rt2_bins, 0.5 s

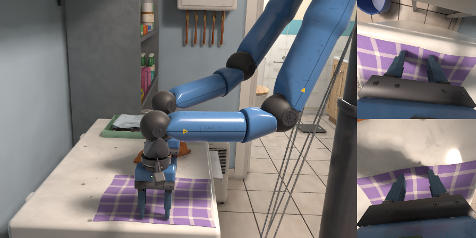R 506 135 20, 0 0 -100, -100 -1 0, 52. L 508 351 19, 0 1 -100, 100 1 0, 51. Base. Camera 424 1150 502, 4 -96 -29, -100 -5 2

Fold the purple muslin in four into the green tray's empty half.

0 128 128 125 128 128 128 114 128 128 126 128 128 128 116 128 128 128
